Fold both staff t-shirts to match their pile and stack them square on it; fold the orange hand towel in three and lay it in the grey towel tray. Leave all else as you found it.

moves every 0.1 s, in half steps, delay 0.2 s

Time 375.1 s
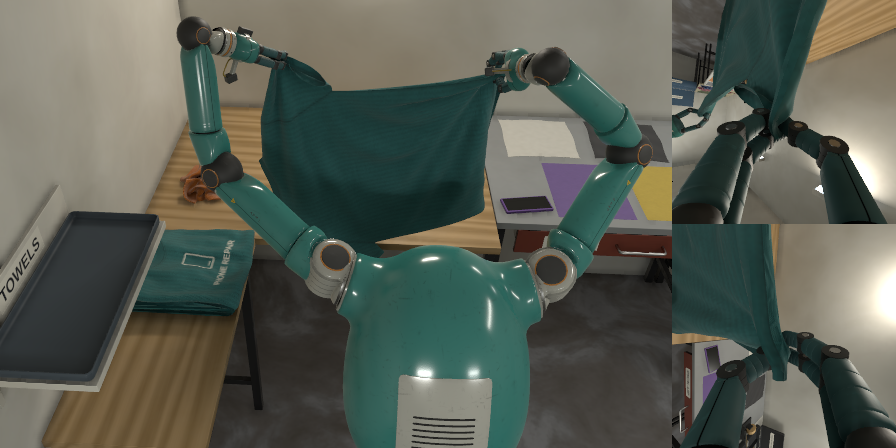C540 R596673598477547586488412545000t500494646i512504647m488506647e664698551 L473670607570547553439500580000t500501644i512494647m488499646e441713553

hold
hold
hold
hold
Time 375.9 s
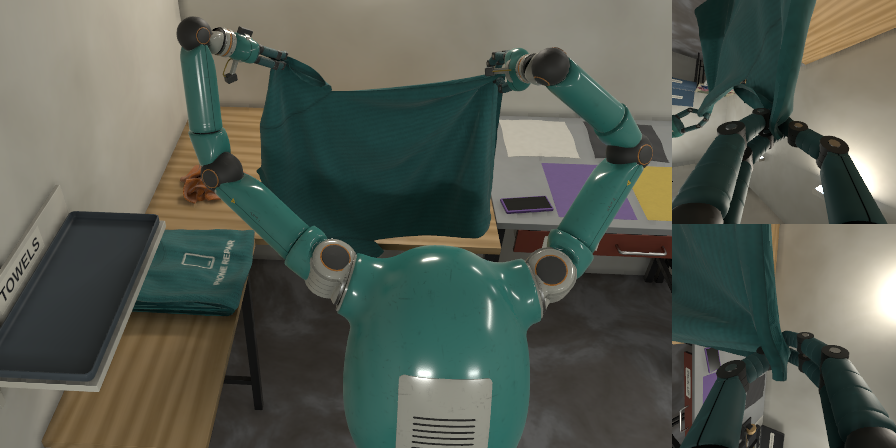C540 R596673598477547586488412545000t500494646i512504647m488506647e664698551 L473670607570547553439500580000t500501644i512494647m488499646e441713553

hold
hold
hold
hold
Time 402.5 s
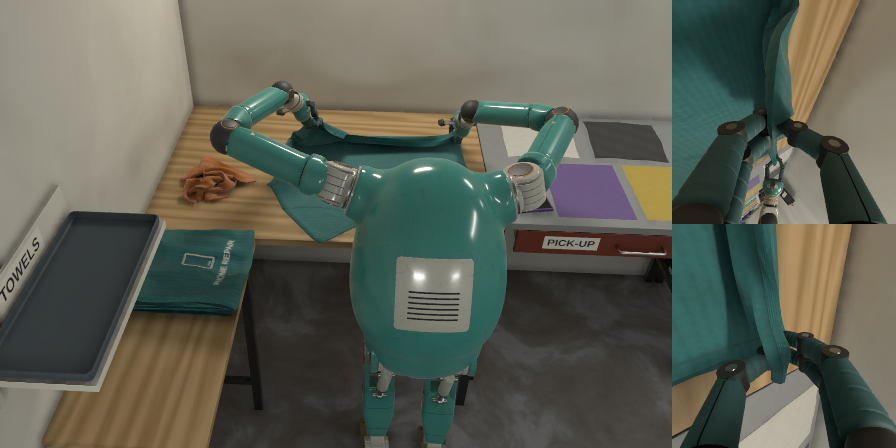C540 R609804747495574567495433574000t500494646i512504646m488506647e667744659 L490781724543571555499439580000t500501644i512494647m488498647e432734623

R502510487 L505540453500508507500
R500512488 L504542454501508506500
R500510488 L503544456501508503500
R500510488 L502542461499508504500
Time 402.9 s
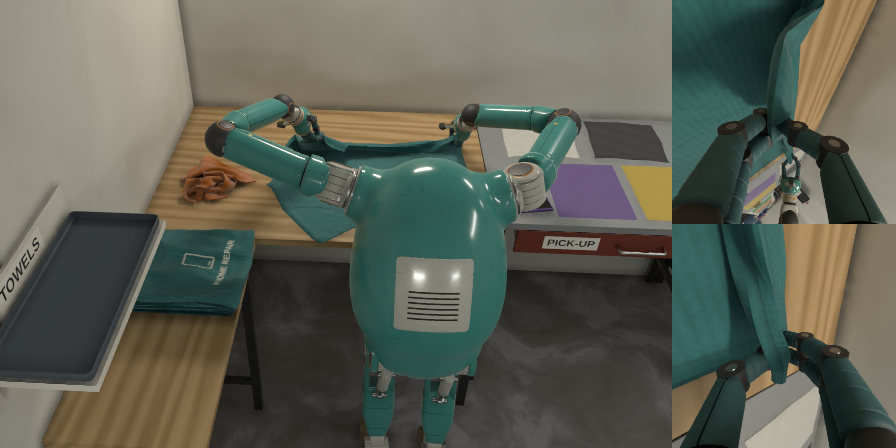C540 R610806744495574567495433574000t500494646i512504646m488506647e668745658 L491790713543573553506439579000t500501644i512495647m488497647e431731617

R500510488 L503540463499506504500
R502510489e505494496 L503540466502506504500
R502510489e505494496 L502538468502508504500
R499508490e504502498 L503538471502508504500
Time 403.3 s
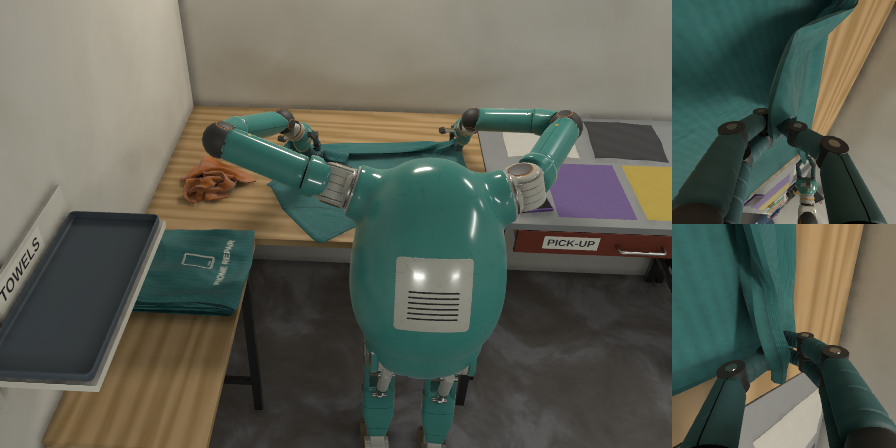C540 R610808741495574567495433574000t500494646i512504646m488506647e669745657 L492800704543574551512439578000t500501644i512495647m488497647e430730614

R499510490 L503536473502506504500
R501508491 L502534475503506502500
R501508491 L501534477503506502500
R501508491 L500530481502504504500
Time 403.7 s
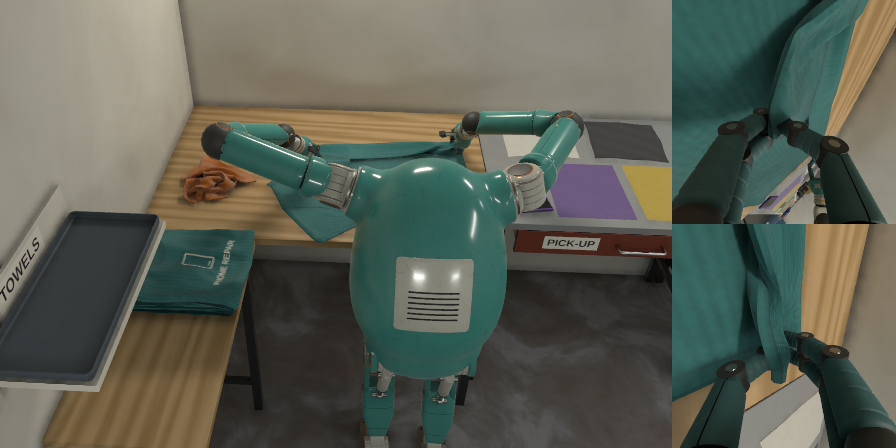C540 R610810739495574567495433574000t500494646i512504646m488506647e670746656 L492807698544574550517438576000t500501644i512495647m488497647e430730612

L502518489
L501506496500502500500
hold
hold
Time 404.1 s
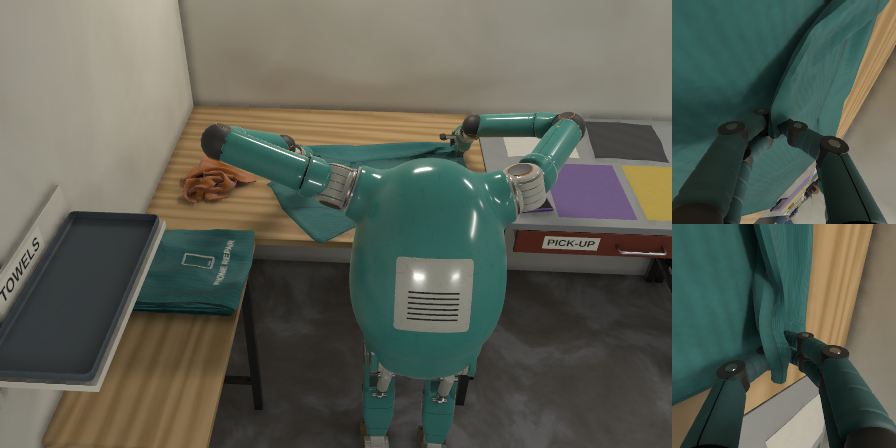C540 R610811738495574567495433574000t500494646i512504646m488506647e670746656 L493811695544574550520437575000t500501644i512495647m488497647e430730612

R498500499
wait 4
Rt500522487i500485492m500482491 L501498498t500483490i500517491m500516491
R499496497t500507494i500498496m500495495 L499496497t500498497i500504496m500503496
R501494496t500491499i500511500m500509499 L501494496t500515501i500491499m500488499
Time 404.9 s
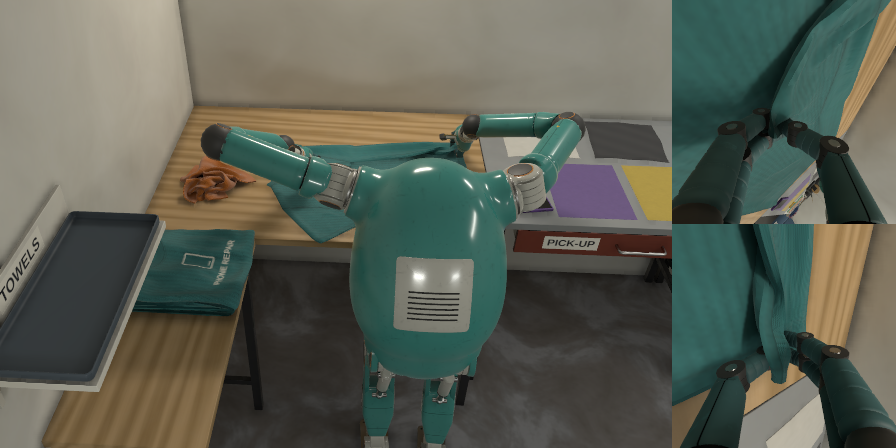C540 R610811738495574567495433574000t500494646i512504646m488506647e670746656 L492811695545574550520437575000t500501644i512494647m488497647e430730612

R501492496t500486500i500515501m500513500 L501494496t500517502i500487500m500484500
R499494494t500484501i500516502m500514501 L501496496t500521503i500486500m500484500
R501496496t500490501i500510501m500509501 L501496496t500512501i500491500m500490500
R501498498t500496500i500503500m500503500 L499498497t500505500i500497500m500497500
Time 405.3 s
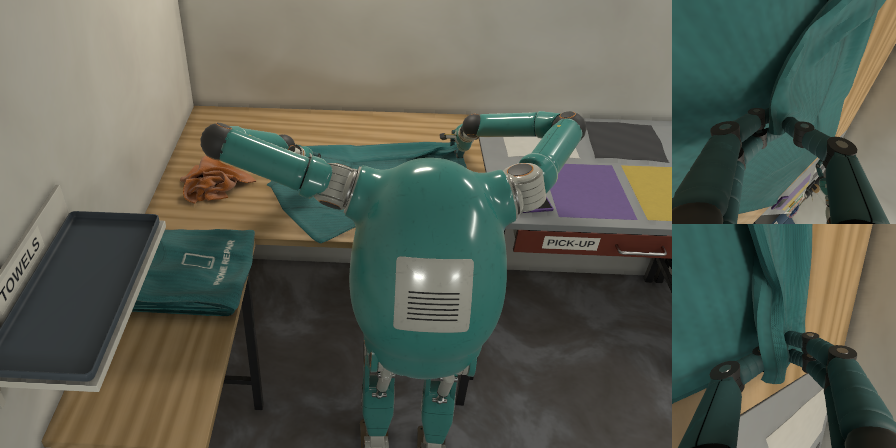C540 R610810737495574567495433574016t500483645i512516647m488516647e671745656 L492810694545574550520437575015t500516645i512484647m488484646e430729611

Rt500500501
Rt500501500 Lt500499500
hold
hold
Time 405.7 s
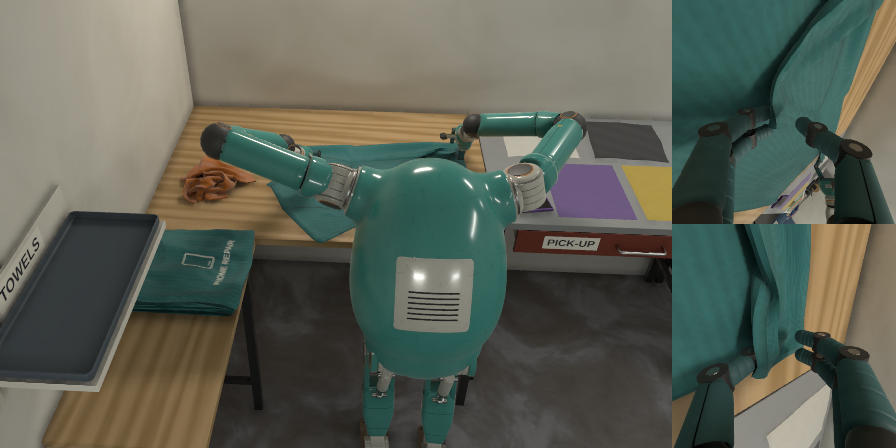C540 R610810737495574567495433574023t500480646i512520647m488520647e671745656 L492810694545574550520437575023t500521645i512481647m488481646e430729611

R500502486 L499502487
R500504474 L499506476
R501502465 L499506468
R502502461 L500502467
R503500459 L499500466
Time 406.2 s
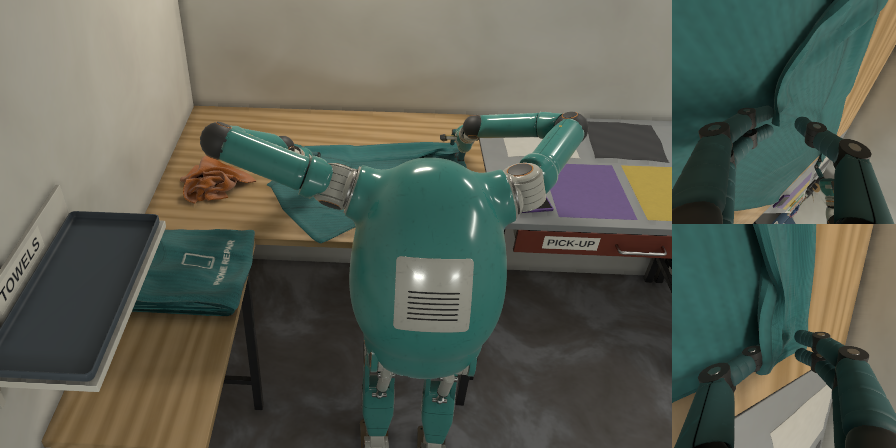C540 R610810732495574567495433574023t500480645i512520647m488520647e673745654 L492811689545574550520437575022t500521645i512481647m488481646e430726609

R501500458e513488487 L498500463
R499494461e512488489 L499496466
R500486464 L499490468
R501484469 L500488474
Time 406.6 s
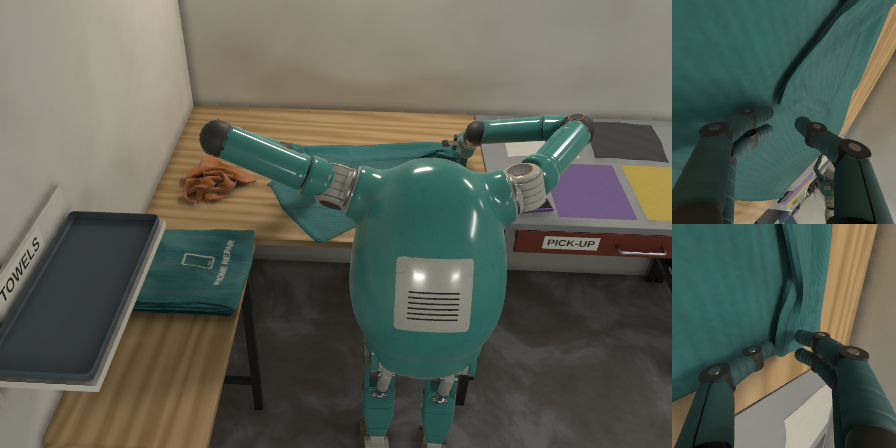C540 R610810723495574567495433574023t500480645i512520647m488520647e677744651 L492810682544574550520437575022t500521645i512481647m488481646e431721604

R501480477 L499486480
R500490486 L500492488
hold
hold
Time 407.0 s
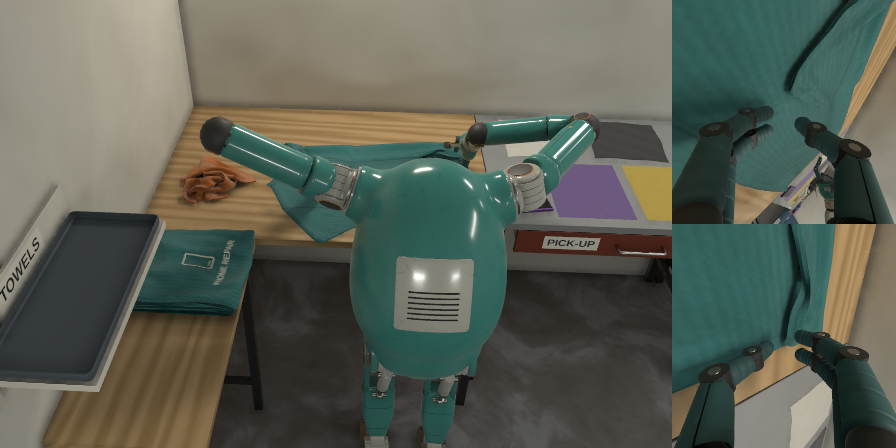C540 R611807718495574567495433574023t500480645i512520647m488520647e679742649 L491808678544574550520437575022t500521645i512481647m488481646e433717600

hold
B497500500
B489500500
B477500500
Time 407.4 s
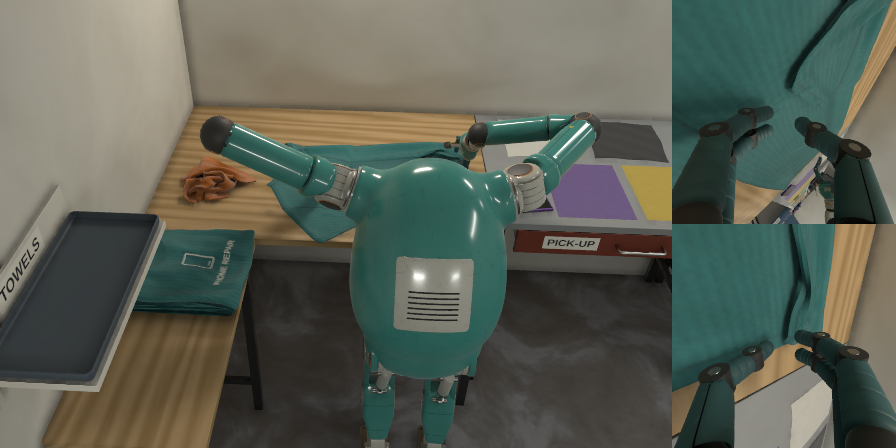C540 R611807718495574567495433574023t500480645i512520647m488520647e679742649 L492808677545574550520437575022t500521645i512481647m488481646e433717600

B464499499
B453499499
R501496496500500500500 B445499499
B439500499
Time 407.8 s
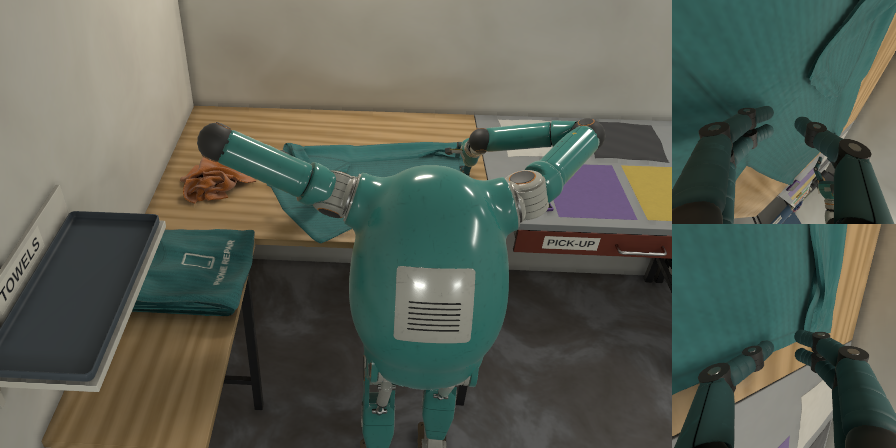C540 R610807701495574567495433574023t500480645i512520647m488520647e679742635 L491808660545574550520437575022t500521645i512481647m488481646e432717586

B436500499
B435499499
B437499499
B441499499
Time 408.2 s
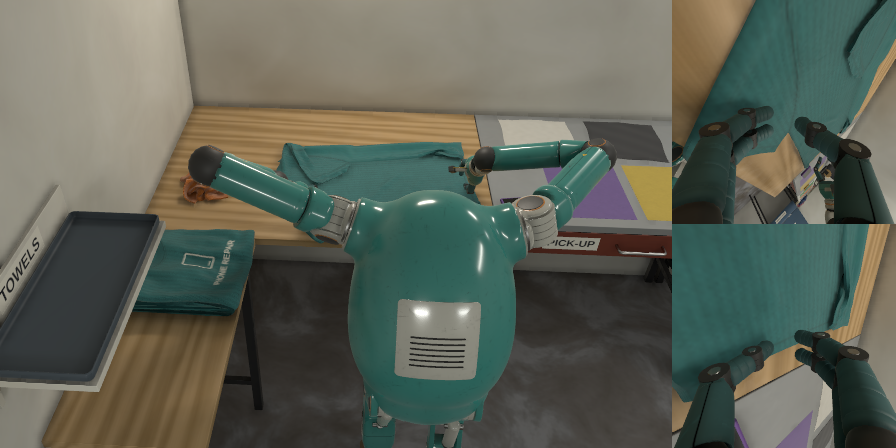C540 R609806673496574567496433574023t500480645i512520647m488520647e677742607 L490808633545574550520437575022t500521645i512481647m488481646e431717559

B448499499
B457500499
B467500499
B478500500
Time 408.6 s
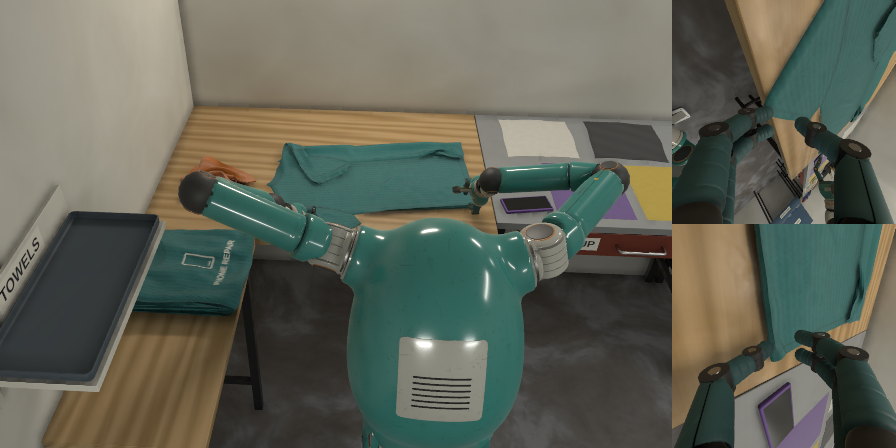C540 R609806653496574567496433574023t500480645i512520647m488520647e677742584 L490808613545574550521437575022t500521645i512481647m488481646e430717537

hold
hold
hold
hold
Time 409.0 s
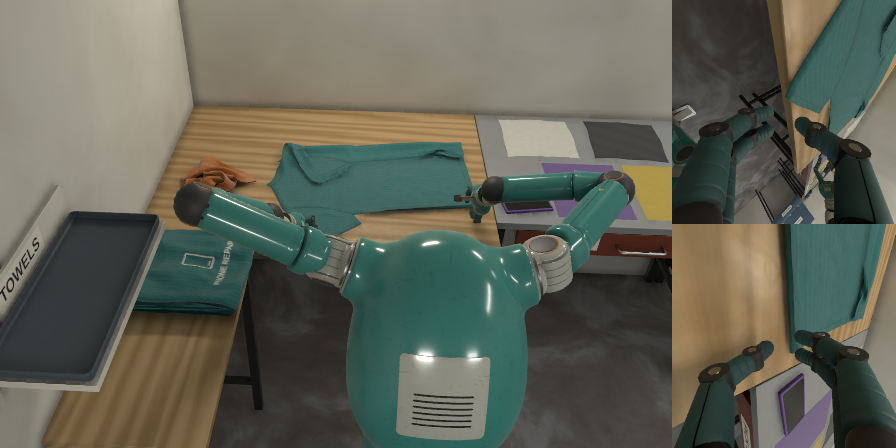C540 R609806647496574567496433574023t500480645i512520647m488520647e676742578 L489808608545574550521437575022t500521645i512481647m488481646e430717531

L499498497
hold
R500502500
hold
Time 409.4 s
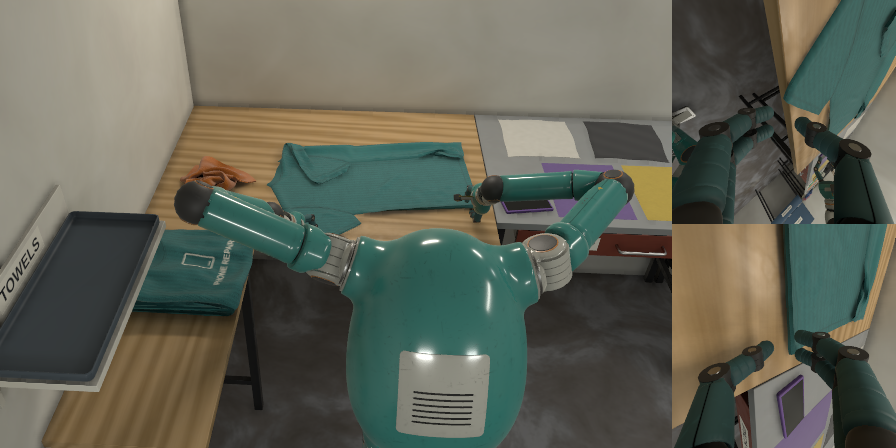C540 R609806648496574567496433574023t500480645i512520647m488520647e676742578 L489808608545574550521437575022t500521645i512481647m488481646e430717531

hold
hold
R503500507493500500500t500492500i500507500m500507500 L502502504500498500500t500508500i500492500m500492500
R505498515484500499500 L503502507499496502500i500491500m500491500
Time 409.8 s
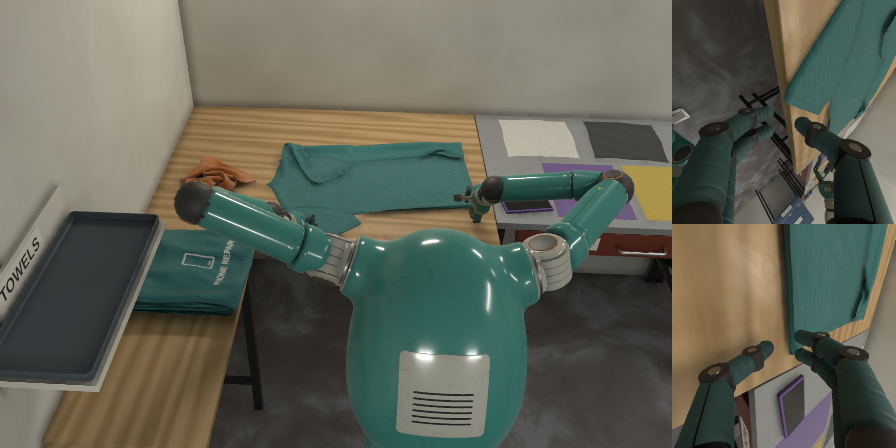C540 R609807648496575566496434575023t500480645i512520647m488520647e676742578 L489808608545574550521437575023t500521645i512481647m488481646e430717531

R504496519479500498500 L504502508497494501500
R506494520479500498500 L506502509497492501500t500503500
R507496522477500499500 L508504510499492502500i500499500
R506496523475500498500i500501500m500501500 L507504512499492502500
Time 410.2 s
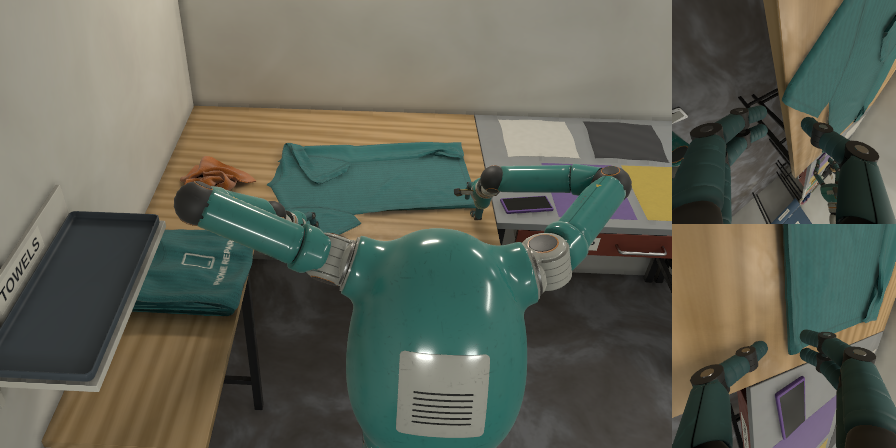C540 R610806651497584554495446584037t500472646i512526647m488526647e674740580 L490808610542575551517439577039t500528645i512472647m488472646e429719533

R507496526471500497500 L506504513499490502500
R508494527471498497500 L506504513500490500500
R508494527471500497500 L507502512498490499500
R508496527472500498500 L507502512497490501500
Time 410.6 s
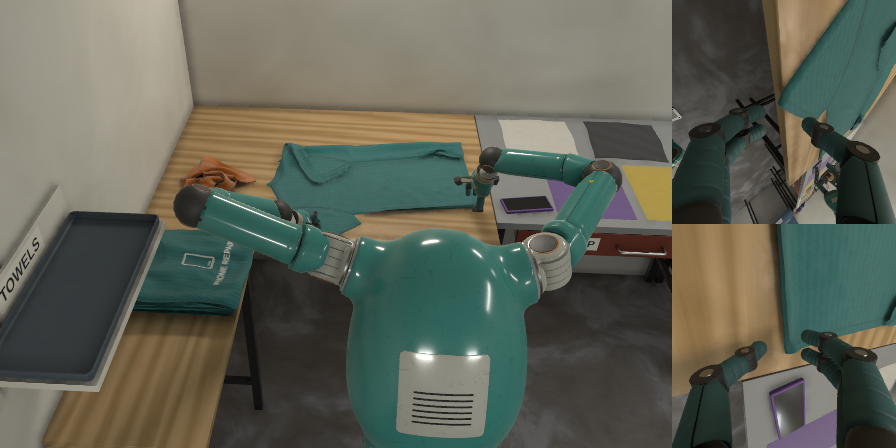C540 R611806656498593538494462592038t500472646i512527647m488527647e668738585 L491809612538576553513439578039t500529645i512472647m488472646e428723535

R506496528472500498500 L507504512499492502500
R507496526473500497500 L507504512499492502500
R506496523475500498500 L507504512497492501500
R507498522478500497500 L507502512499492502500
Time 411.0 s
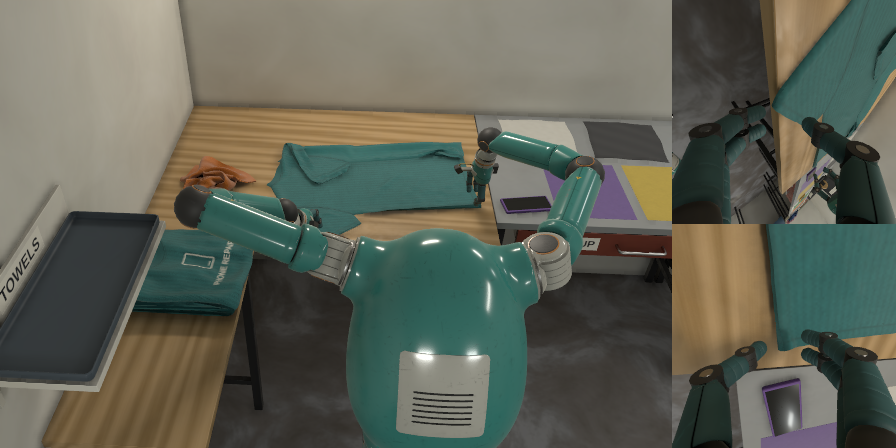C540 R613805661499599515493485599038t500472646i512527647m488527647e658740591 L493810615534577554508440580039t500529645i512472647m488472646e427726539

R507498519481500497500 L505502511499492502500
R503498517484500499500 L503502507
R503498509490500501500 L502502504500498500500
hold
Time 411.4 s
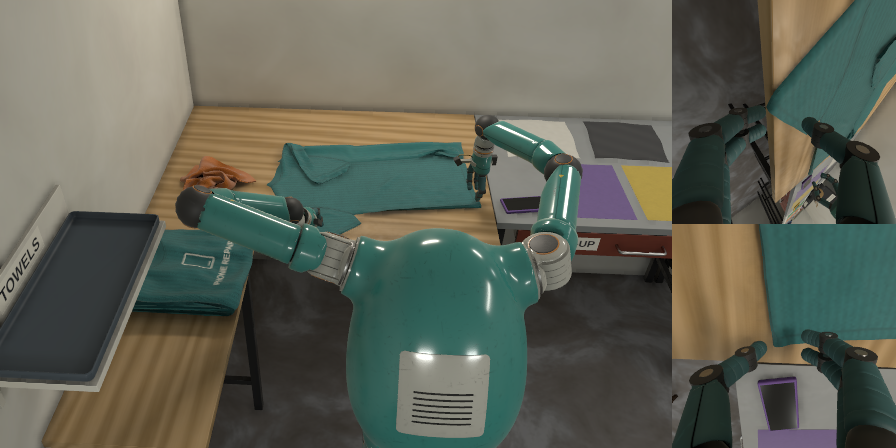C540 R614804664499600500493499600038t500472646i512527647m488527647e647742596 L494811617531578555505441581039t500529645i512472647m488472646e427728542

hold
R500502500
Lt500505500i500496500m500496500
L499506502
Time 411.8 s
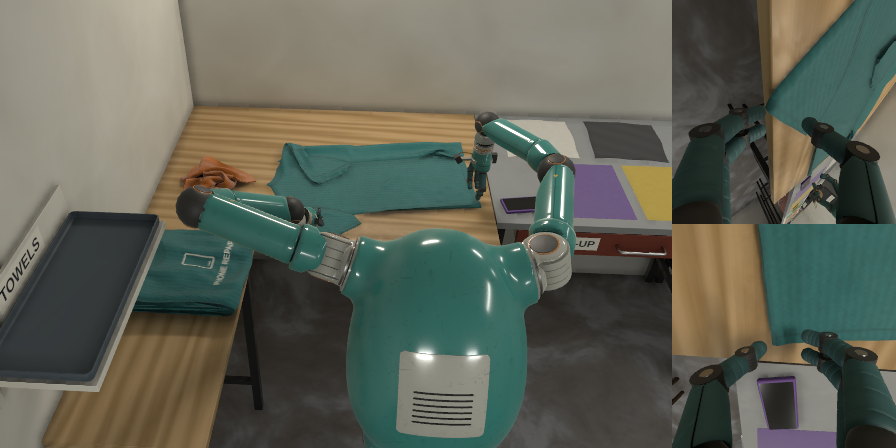C540 R614804665500600500493500600038t500472646i512527647m488527647e646743596 L494811617530578555505441581039t500529645i512472647m488472646e427729542

L501512503t500504500
L501518506
L502522508
L502522508
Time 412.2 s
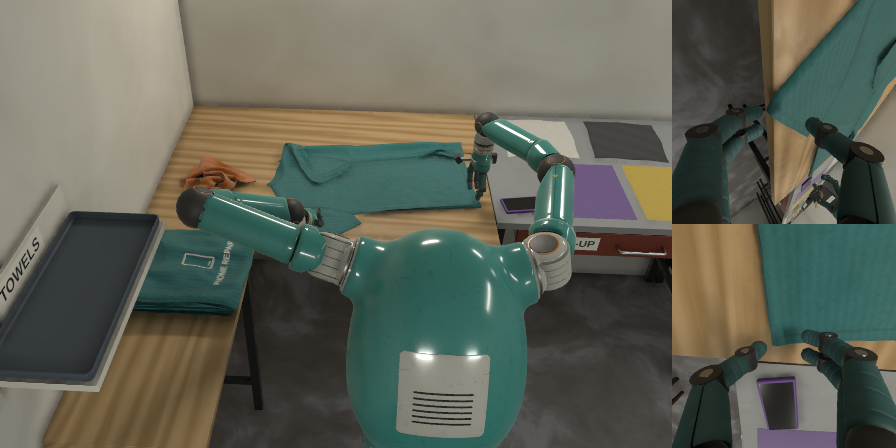C540 R614805665500600500493500600038t500472646i512527647m488527647e645743597 L494814618530578555505441581047t500533645i512468647m488468646e427730543

L503520507
L501518506498498499500
L501516506
L501510503500500500500
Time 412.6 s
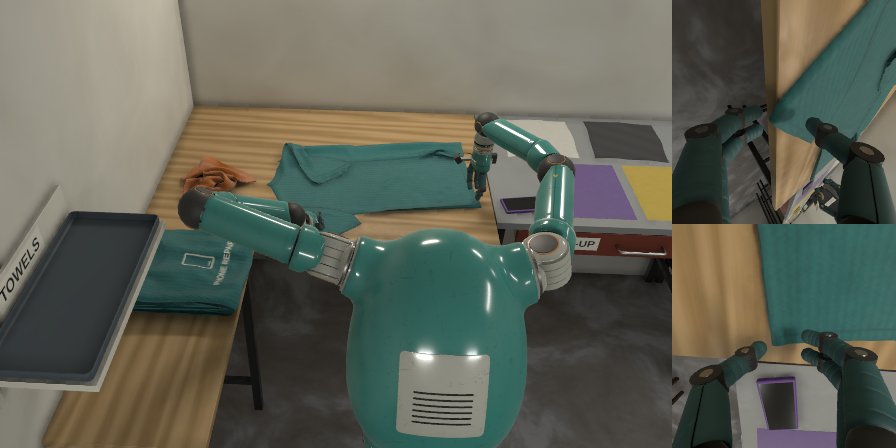C540 R614804665500600500493500600038t500472646i512527647m488527647e645743596 L494818620530578555504441581047t500533645i512468647m488468646e427733547

hold
hold
hold
hold
L502502501
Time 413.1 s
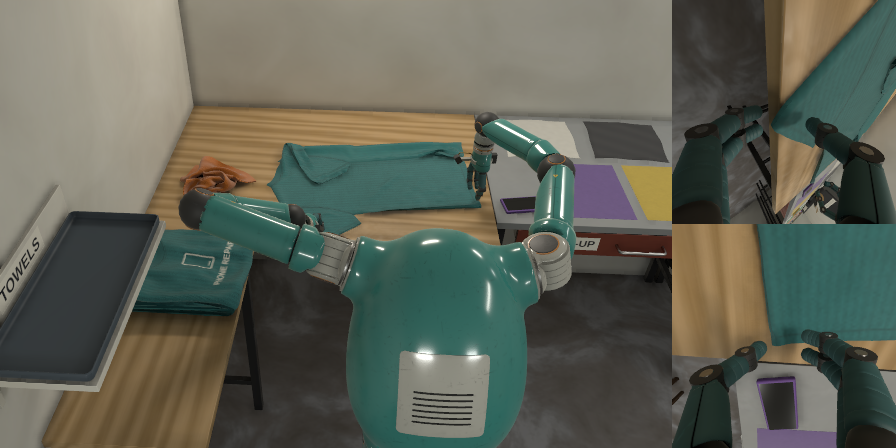C540 R614804665500600500493500600038t500472646i512527647m488527647e646743596 L494819620530578555504441581047t500533645i512468647m488468646e427734547

hold
L501502503
L501502503
hold
L502502501
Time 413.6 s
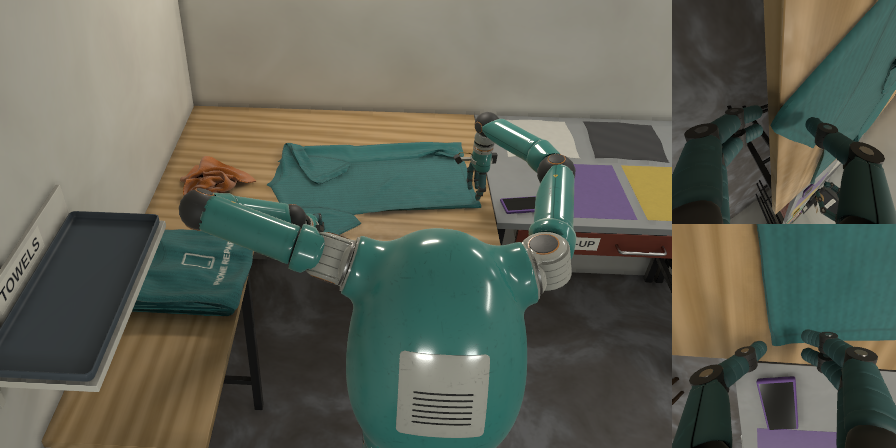C540 R614804665500600500493500600038t500472646i512527647m488527647e646743596 L495819620531578555504441581047t500533645i512468647m488468646e427735548

L502504501
L501504503
hold
hold
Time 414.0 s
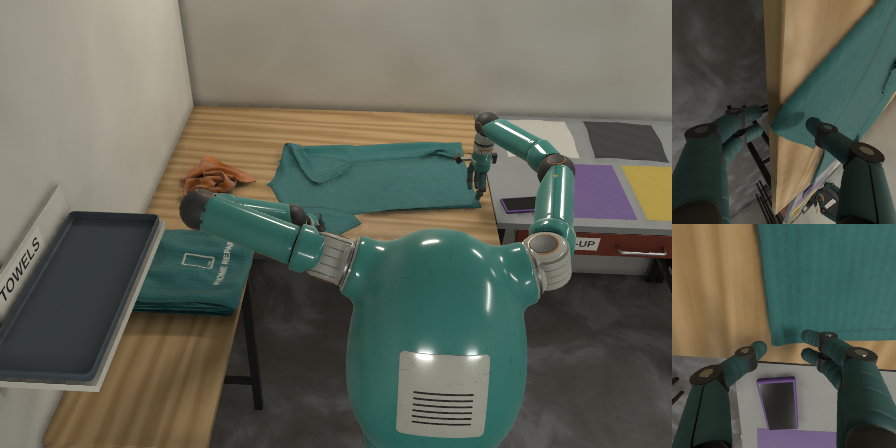C540 R614805665500600500493500600038t500472646i512527647m488527647e645743596 L495820621531578555504441581047t500533645i512468647m488468646e427736548

L502500501
hold
hold
hold
L498504499
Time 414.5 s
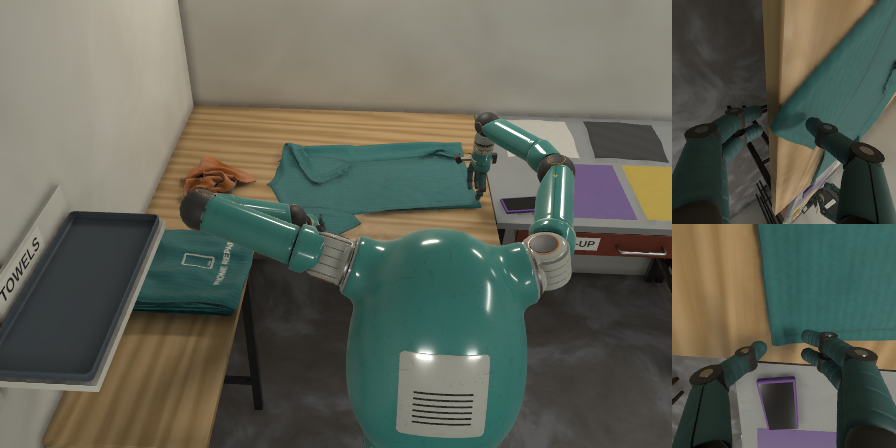C540 R614804665500600500493500600038t500472646i512527647m488527647e645743596 L495820621530578555504441581047t500533645i512468647m488468646e427736549

L498506499
L498508499
L498508499
hold
hold
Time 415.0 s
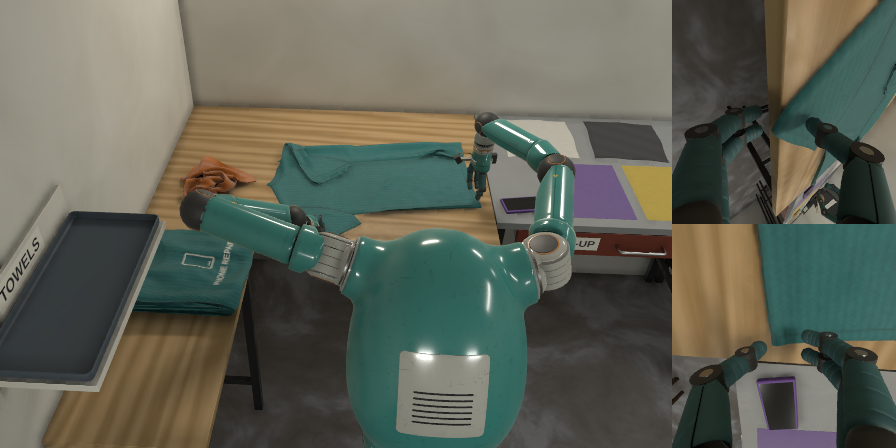C540 R614805665500600500493500600038t500472646i512527647m488527647e645743596 L495821621530578555504441581047t500533645i512468647m488468646e427737549

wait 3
L502502501
hold
L501504503
hold
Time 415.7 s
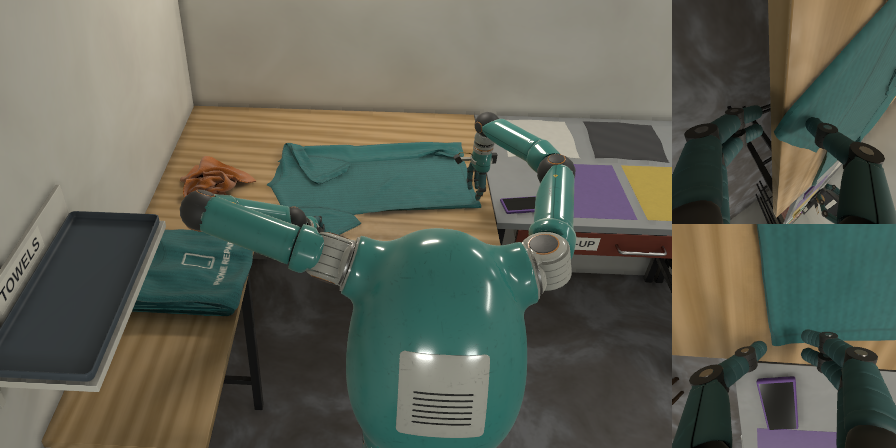C540 R614805665500600500493500600038t500472646i512527647m488527647e645743596 L495822621530578555504441581047t500533645i512468647m488468646e427737549

L502502501
L502502501
hold
hold
L500502500
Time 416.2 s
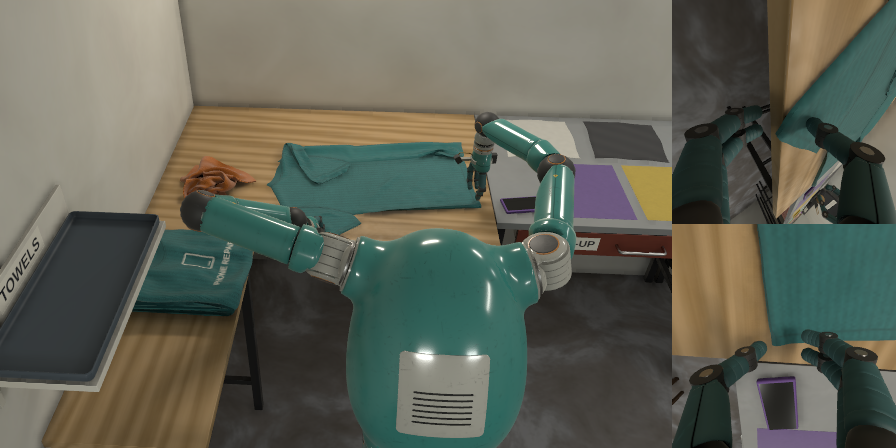C540 R614804665500600500493500600038t500472646i512527647m488527647e645743596 L495822621531578555504441581048t500534646i512468647m488468646e427737550

hold
Lt500499501
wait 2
L501504503
hold
L500504500
hold
Lt500498499
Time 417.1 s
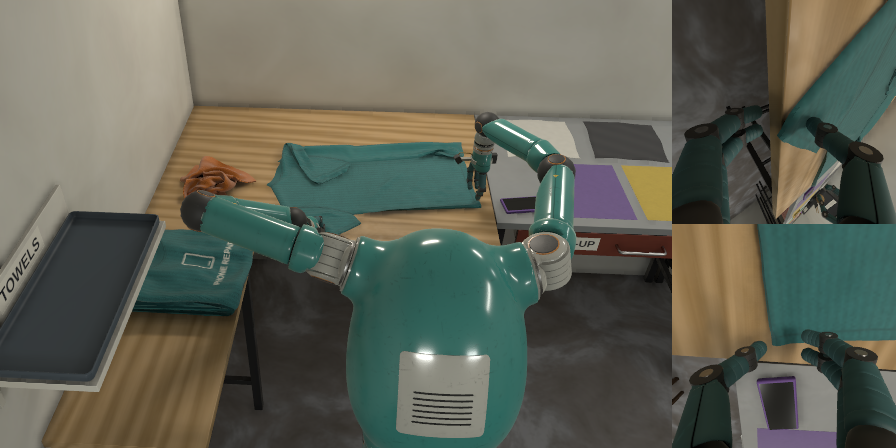C540 R614805665500600500493500600038t500472646i512527647m488527647e645743596 L495822621531577555504441580048t500534646i512468647m488468646e427738550

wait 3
L500502500t500495500i500504500m500504500
Li500505500m500505500
L500500500i500505500
L499500497t500501500i500505500m500505500
L499500497t500501500i500505500m500505500
L499500497i500505500m500505500
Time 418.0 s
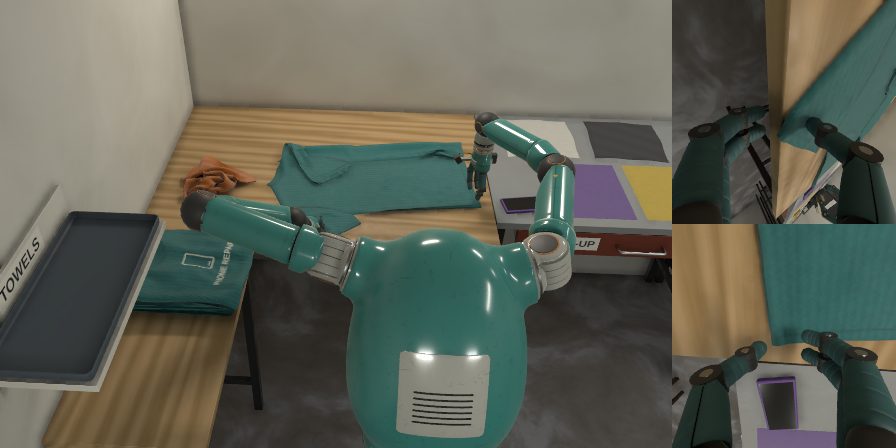C540 R614804665500600500493500600038t500472646i512527647m488527647e645743597 L495822621531578555504441581043t500533646i512473647m488473646e427737550

L499498497i500505500m500505500
L499496497i500505500m500505500
Li500505500m500505500
L500496500i500505500m500505500
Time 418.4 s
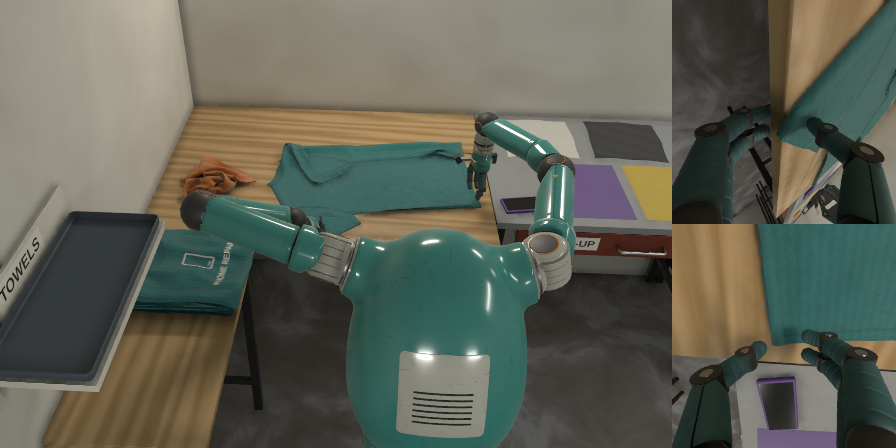C540 R614804665500600500493500600038t500472646i512527647m488527647e645743596 L495822621530578555504441581038t500534646i512478647m488478646e427737549

L500496500i500501500m500505500
L500496500m500505500
Li500500499m500505500
L498498499m500505500
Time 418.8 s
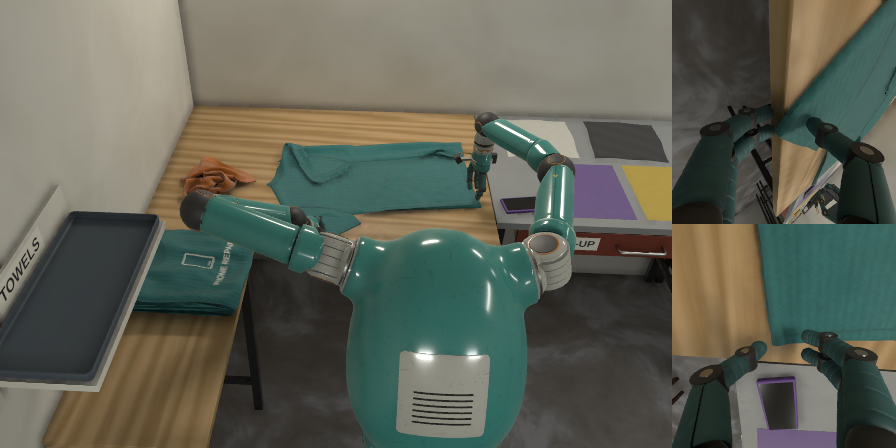C540 R614804665500600500493500600038t500472646i512527647m488527647e645743596 L495821620531578555504441581034t500534646i512480647m488484646e427736549

L499496497t500497499i500503499m500502499
Lt500493499i500505499m500504498
L498498499i500505499
L498498499i500505499m500503499
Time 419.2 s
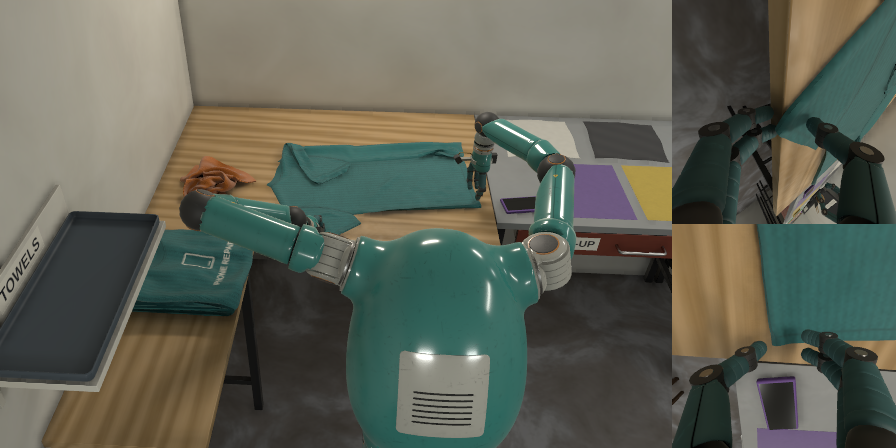C540 R614804665500600500493500600038t500472646i512527647m488527647e646743596 L495820620530578555504441581029t500532645i512482646m488487646e427736548

Lt500497499i500505499m500503499
L501498498t500497499m500503499
Lm500503500
Lt500498500
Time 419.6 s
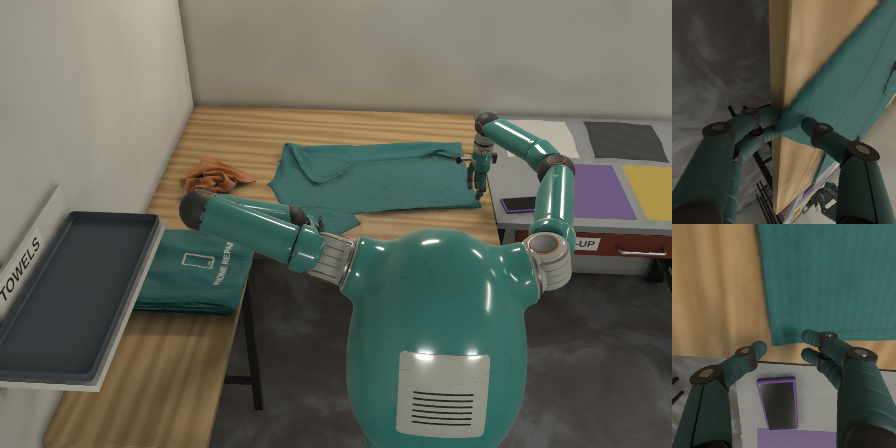C540 R614804665500600500493500600038t500472646i512527647m488527647e645743596 L495820619530578555504441581021t500526644i512485646m488490645e427735548

Li500503499m500502500
Lt500499500i500504499m500503499
L501500503t500499500
Lt500499500
hold
Lt500499500
hold
Lt500499500i500504499m500503499
hold
L500500500500500500500
Li500505499m500504499
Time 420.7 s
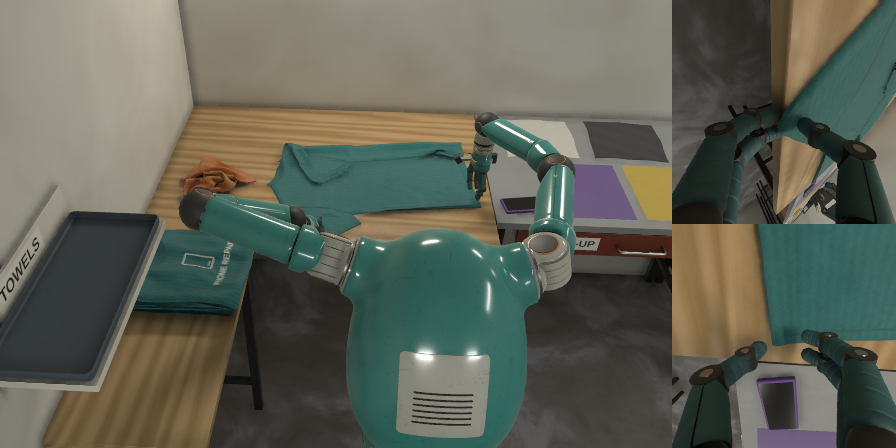C540 R614804665500600500493500600038t500472646i512527647m488527647e645743596 L495820619530578555504442581016t500523644i512488646m488492645e427735548

hold
Lt500499500m500503500
hold
L501500503i500502500m500501500
L501500506t500504501i500494501m500492501
L502502508502500501500t500509501i500484501m500480501
Lt500511502i500483501m500482501
Lt500508501i500483500m500482500
L500502500i500491500
